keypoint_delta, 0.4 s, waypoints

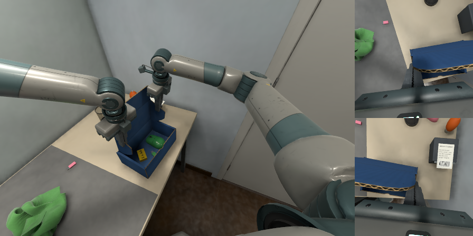R -97 481 553, -15 98 9, 46 -1 89, 2. L -219 480 340, -16 98 9, 51 1 86, 2. Base. Camera 700, 0 71 71, 100 0 0

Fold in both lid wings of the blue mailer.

R551535466446479536445480527 L557535475440478525447479532 B500500500
